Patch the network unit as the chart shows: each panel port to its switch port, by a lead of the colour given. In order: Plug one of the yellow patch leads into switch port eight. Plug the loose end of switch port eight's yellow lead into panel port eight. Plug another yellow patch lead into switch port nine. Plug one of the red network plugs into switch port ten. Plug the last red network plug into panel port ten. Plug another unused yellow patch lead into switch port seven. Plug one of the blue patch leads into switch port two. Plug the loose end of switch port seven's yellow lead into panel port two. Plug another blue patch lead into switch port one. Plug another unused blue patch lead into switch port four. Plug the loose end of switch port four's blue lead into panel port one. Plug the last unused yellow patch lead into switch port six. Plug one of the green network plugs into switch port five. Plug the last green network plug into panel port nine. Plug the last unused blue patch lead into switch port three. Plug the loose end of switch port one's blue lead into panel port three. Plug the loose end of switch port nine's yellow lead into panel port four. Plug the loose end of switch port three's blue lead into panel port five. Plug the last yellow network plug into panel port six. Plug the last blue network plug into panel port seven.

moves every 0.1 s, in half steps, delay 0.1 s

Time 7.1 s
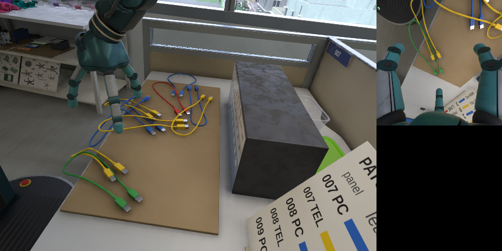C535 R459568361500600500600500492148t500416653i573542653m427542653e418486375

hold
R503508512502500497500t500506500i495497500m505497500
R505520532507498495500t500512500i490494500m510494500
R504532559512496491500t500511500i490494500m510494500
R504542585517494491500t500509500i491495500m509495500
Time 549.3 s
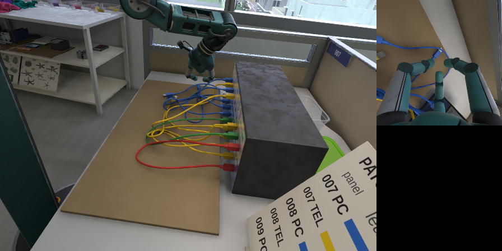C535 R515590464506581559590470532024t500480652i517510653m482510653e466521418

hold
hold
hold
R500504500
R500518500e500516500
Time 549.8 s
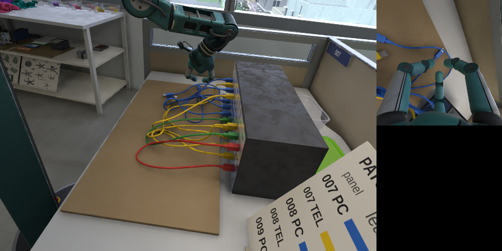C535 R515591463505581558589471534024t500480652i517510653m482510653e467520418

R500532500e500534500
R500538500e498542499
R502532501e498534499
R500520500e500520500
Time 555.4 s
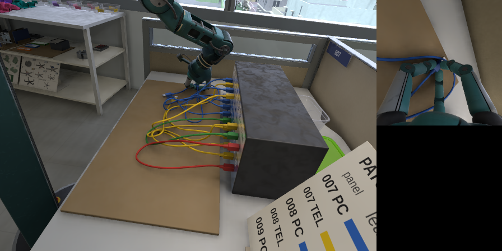C535 R515605474502580560588470537012t500484651i509505652m486508652e477519426

hold
hold
R501500498
R499490494
R500488487
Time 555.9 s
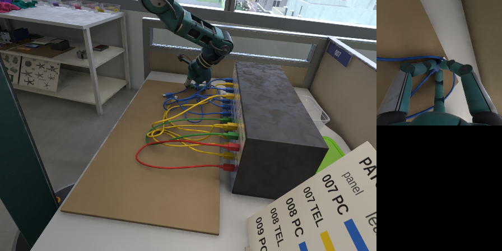C535 R515605474502580560588470537011t500484651i509505652m486508652e476519426

R500488477t500506498m507496496
R499482472t500507497m509494495
R500476474t500508497i497498499m510494495
R500484484m509493495
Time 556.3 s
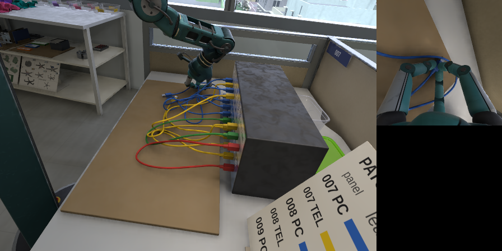C535 R515602470502581559588471537008t500484651i505503650m487508652e472524422

Ri498499499m509493495
Rm509493495
Rm509493495
Rm509492494
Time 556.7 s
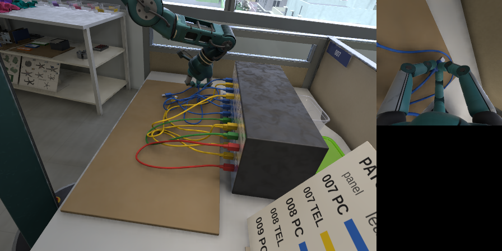C535 R515600468502581559588471537007t500485652i504502650m487508652e470526421

Rm509492494
R500496500i499499499m508492494
R500486500m508492494e500486500
R500470500t499508496m508491495e500468500
R500456500t499508496m508491495e498460499
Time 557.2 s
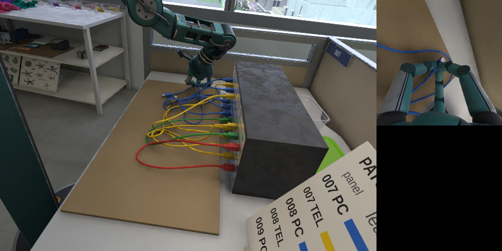C535 R515598468502581559588471537007t500485652i504502650m487507651e470525421

R500446500t499508496i500500501m508491495e494462498
R498452499t499508496m508491494e496462499
R500458500t499508496m509490494e500460500
R499464502t499508496m509490494e500460500
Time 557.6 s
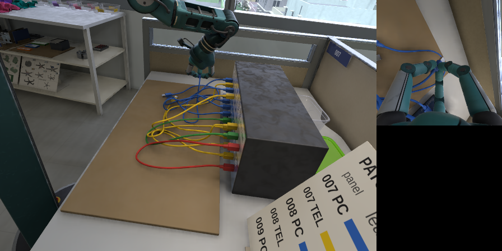C535 R515588468503581559588470537007t500485651i505503650m487508651e469517421

R500472500t499508496m509490494e503458502
R500486500t499509496m509490494e506468502
Rt499509496m509490494e503486502
Rt499509496i500500499m509490494
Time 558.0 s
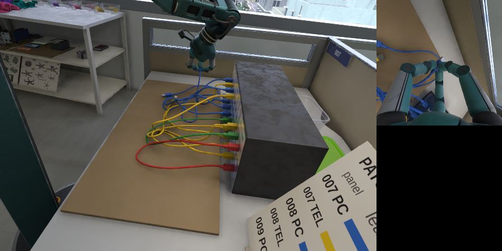C535 R515582468502581559588471537007t500485651i505503651m487508651e470509421

Rt499509496m508490494
Rt499509496m508489494
Rt499509496m509489494
Rt499509496m509489494
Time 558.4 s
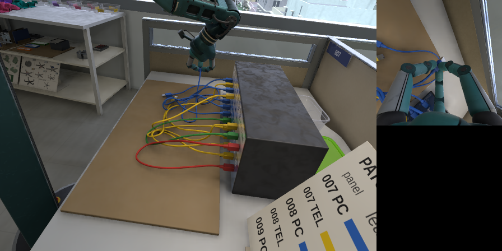C535 R515582468502581559588471537008t500485651i506503650m487508651e470509421

Rt499509496m509489494
Rt499509496m509489494
R499496494501506498500t499509496m509489494
R499490489504510498500t499509495i499500500m509489493
R495484481510516497500t499509495m509489493
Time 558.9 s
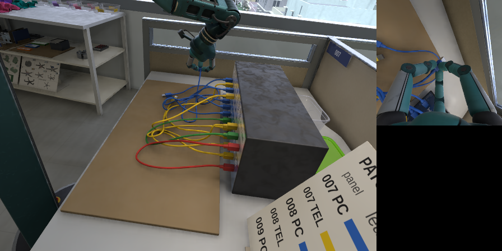C535 R515582467504580559589470535008t500485652i506503650m487508652e469510420

R493478474511524496500t499509495m509489493
R483472461514534496500t499509495m509489493
R476468450515542494500t499509495m509489493
R469478442515548494500t499510495i498499499m511488492
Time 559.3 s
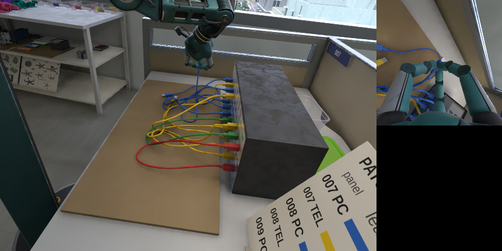C535 R514577462517576563592466517008t500485651i506503650m487507651e457518413

R467488441514550496500t499511494i496498498m512487491
R473492443511552499500t499512494m512487491
R481492444508554499500t499512494m512487491
R486494440504554498500t499510495i499500500m509488493
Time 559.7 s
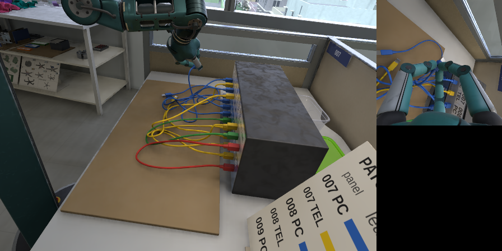C535 R508573449541569559591463480007t500485651i505503650m487507651e435525406

R490494436501554498500t499507497i500500501m507490495
R494496434500554500500t499508496m508490494
R496500431499554502500t499509496m508489494
R505502425500554500500t499509496m508489494
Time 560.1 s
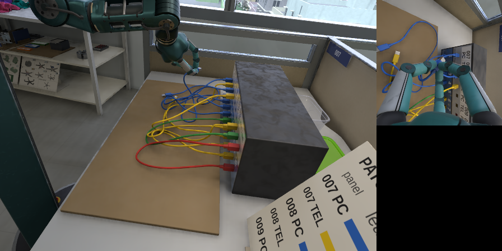C535 R507572435562568540575463445008t500485651i505503651m487508651e418526405

R516502421500554500500t499509496m508490494
R526504419498556499500t499509496i499500499m508490494
R534504418498554499500t499509496i499500499m508490494
R554508425500546500500m509489494
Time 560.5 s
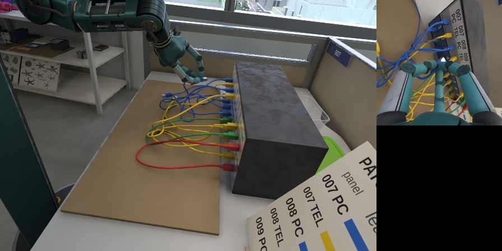C535 R510572418572568512547464420008t500485651i506503651m487508651e412526406

R572514437500536500500t499510495i497499499m511488493
R566528458500520500500t499511494i496498498m512487492
R549536477500508500500t499512494i495498497m512487491
R527528491t499512494m512487491
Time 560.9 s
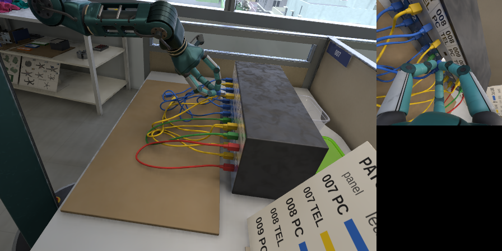C535 R523576404573568493525464410007t500485651i505503651m487507651e421526405

R512516497498502499500t499511494i497499498m512487491
Rt499509495i500501500m509488493
Rt499507496i501501501m507490495
R502500501t499508496i501501501m508489494
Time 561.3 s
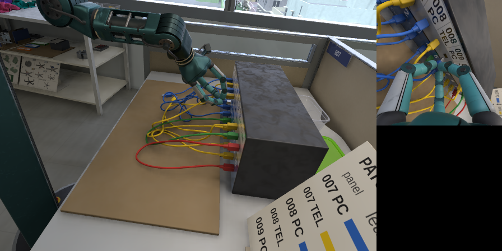C535 R527580403573568491523463410006t500485651i504502650m487507651e425526404

Rt499509496i501501501m508489494
Rt499509496m508489494
Rt499509496m508490494
Rt499509496m508490494
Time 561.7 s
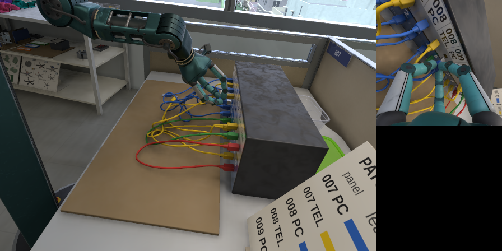C535 R527580403573568491523463410008t500485651i505503651m487507651e425526404

R507502498t499509496m508490494
R514506498498500499500t499509496m508490494
R514504498t499509496i499500500m508490494
R511502499t499509496i499500500m508489494
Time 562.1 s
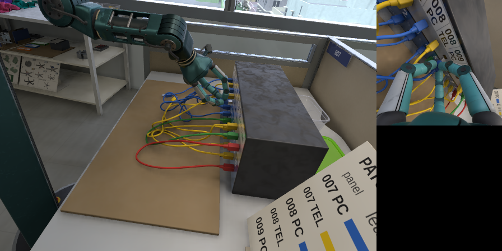C535 R529581403573567491523463410008t500485651i506503651m487508651e426526404

R510500497t499508496i499500500m509489494
R511498499m509489494
R511498499m508489494
R510500497t499510495i498500499m510489493
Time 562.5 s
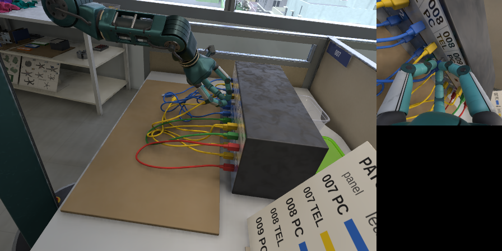C535 R531581403573567491523463410008t500485651i505503651m487508651e428526403

Rt499511494i497499498m511488492
R507500498t499512493i495498497m512487491
Rt499511494i496498497m512487491
Rt499511494i496499498m511487492
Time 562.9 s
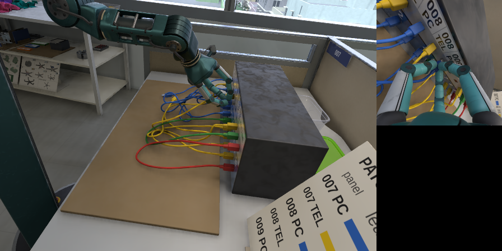C535 R531581403573567491523463410007t500485651i505503651m487507651e429526403

Rt499511495m510487493
Rt499511495i497499499m511487493
Rt499511495i497499499m511487493
Rt499511494i498499499m512486491
Rt499512494i498500499m512486491
Rt499511494i498500499m511486491
Rt499511494i498500499m510487492
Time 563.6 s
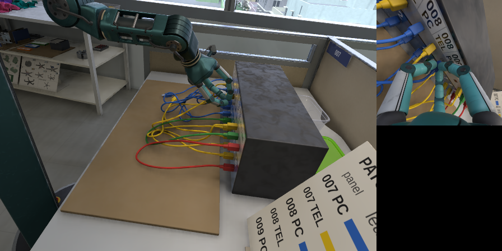C535 R531581403573567491523463410007t500485651i505503651m487507651e429526403

Rt499511494i498500499m510487492
Rt499511495i498500500m510486493
Rt499511494m511486492
Rt499511495i498500500m511486492
Rt499511494i498500499m512486491
Rt499511494i498500499m512486491
Rt499511494i498500499m511486491
Rt499511494i498500499m510486492
Rt499511495m510487493
Rt499511495i498500500m510487493
R507502498t499514493i496499498m514484490
Rt499515492i496499498m514484489
Rt499514492i496499498m514484489
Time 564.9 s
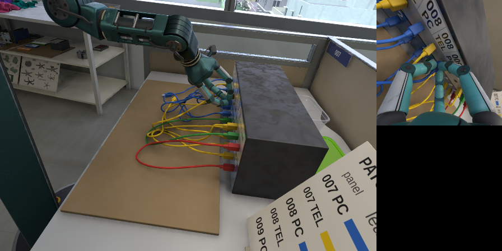C535 R532581403573567491523463410007t500485651i505503650m487507651e429526403

R510502497t499513493i496499498m513484490
Rt499513493i496499498m512485490
Rt499513493i496499498m513484490
Rt499513493i496499498m513484490
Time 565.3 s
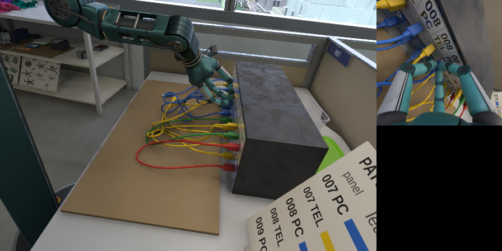C535 R532581403573567491523463410007t500485651i505503650m487507651e430526403

Rt499513493i496499499m512484491
Rt499513493i496499499m512484491
Rt499513493i496499499m513484490
Rt499513493i497499498m514483489
Rt499513493i497499498m513484489
Rt499513493i497499498m513484490
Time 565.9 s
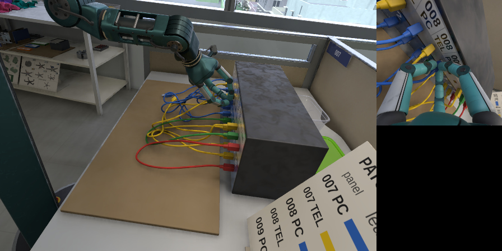C535 R532581403573567491523463410007t500485651i505503651m487507651e430526403

Rt499513493i497499499m512484491
Rt499513493i497499499m512484491
Rt499508496i498500499m507492495
R501500498t500501500i500500499m501499500
R497502500500500497500t500499500i501501500m499500500
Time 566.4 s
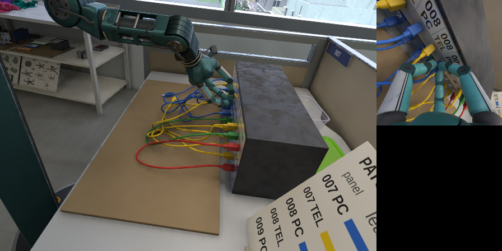C535 R532581403573567491523463410007t500485651i505503650m487507651e430526403

R492504501499500494500t500499500m499501500
R487508500499500492500t500498499i503502500m499501499
R484510500499500489500i502501500
R486508502499498489500t500500499
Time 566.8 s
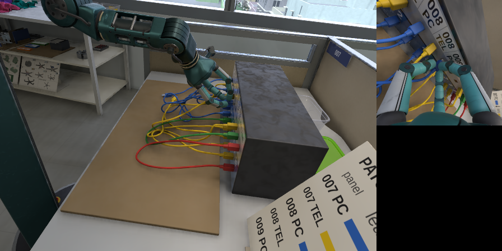C535 R531582403576564490521462410011t500482651i506504650m485508651e427526404

R488508503499498492500t500501500m501499500
R490508503501500493500t500502500m502499500
Rt500503500i498499500
hold
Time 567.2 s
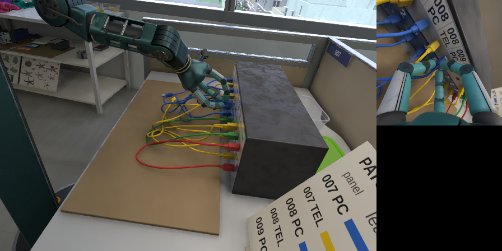C535 R529583403580559491519460410013t500483651i510506651m486508651e423526404

Ri496498499
Rt500496502i501501501m501500502
hold
Rm502499501
Ri501501500m504498500
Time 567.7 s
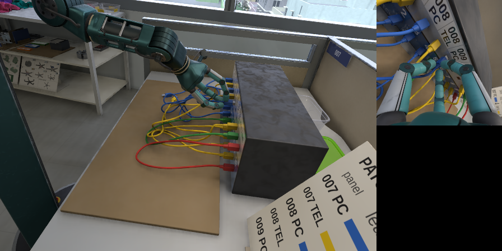C535 R528583403581558491519460410014t500482652i511506652m487508652e422526405

Rm504498500
Rm504498500
Rm504498500
Rm504497500
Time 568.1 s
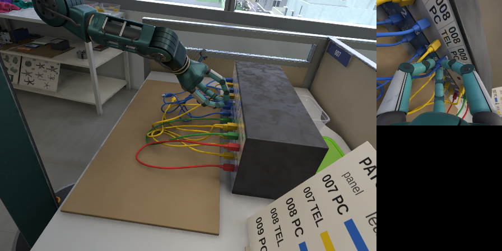C535 R528583403581558491519460410013t500481653i512507652m491505652e422526405

Rt500505498i494497497m505497497
Rt500506497i493496496m506496495
Rt500505498
Rt500504499i493496497
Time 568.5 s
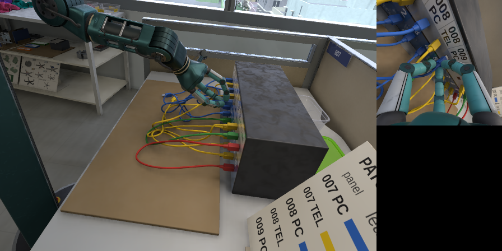C535 R528583403581558491519460410008t500484651i511507652m493504651e422526405

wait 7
R504498498
R507494495
R511494496
R515494497
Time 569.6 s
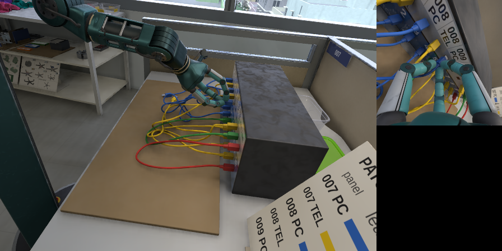C535 R528583403580559491519460410007t500484652i510506652m493504651e422526404

R518494496
R521494496
R524494496
R524494496t500506497i495497497m508495496
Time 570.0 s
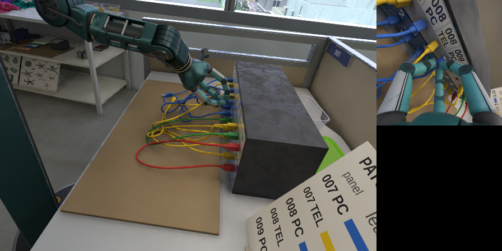C535 R529582403580559491519460410006t500483652i507504650m492505651e424526404

Rt500505498i497498499m507496498
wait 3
Ri498499499m508495496
R518496496
R519494495
hold
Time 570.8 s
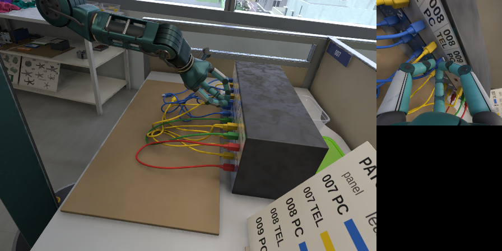C535 R530582402580560491520460410006t500482652i506503650m492505652e425526404

R522494495
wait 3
R522494495
R522492495
R523490493
hold
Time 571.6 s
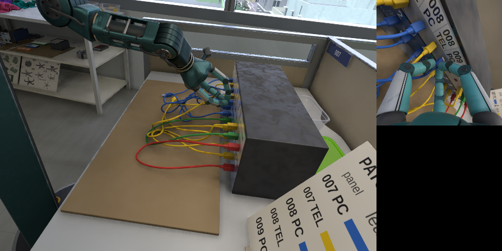C535 R530581402579560491520461410006t500482652i505503650m492505652e425526404

hold
R523492493
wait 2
R523492493
R525490491
Ri500499500m507495496
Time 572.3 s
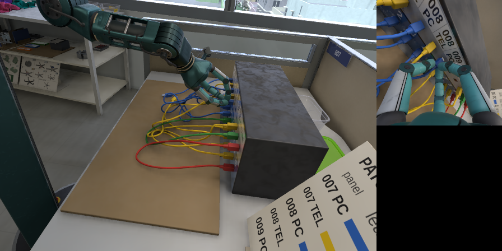C535 R530581402579560492521461410006t500481652i505503649m492505652e426526404

R526490490
hold
Ri499499499
R517498495t500510496i498499499m509495495
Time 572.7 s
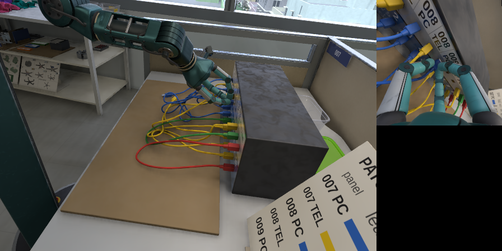C535 R532580402580559491520460410007t500479653i505503649m492505652e426526404

Rt500511495i497498498m510494494
Rt500512495i496498497m511494493
Ri495497497m512493493
R504500498498500499500t500513494i494497496m513492492
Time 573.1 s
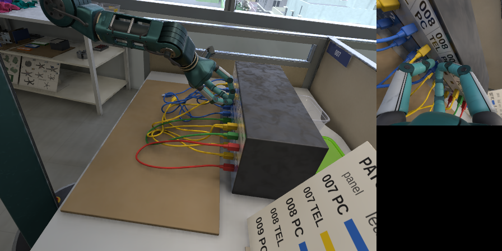C535 R533580401580559491519460410006t500481653i504502649m492505652e427526404

Rt500513494i493496496m514492491
Rt500514493i493496495m515491490
Ri492496495m516491490
Rt500515493i492495494m517490489
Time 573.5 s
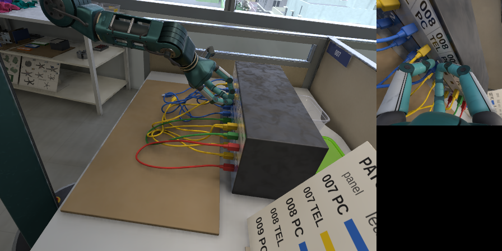C535 R533580401580559491519460411005t500481652i503502648m492505652e427526404

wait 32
R503500500i493496495
R500500500t500510496i499500499m509495494
R500502500t500503498i509505503m498501498
Rt500499500i515508505m491505500
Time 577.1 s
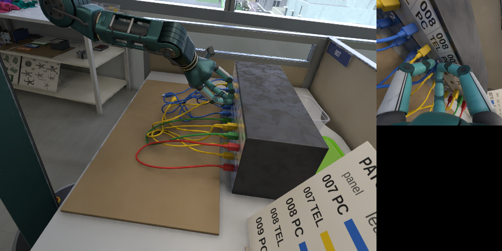C535 R533580401581558491519459411005t500481653i503502648m491505652e427526404

R496504502t500499500m491505501
R490508503t500499500m491505501
R489510504i504502501m496502501
R488510506m499500500
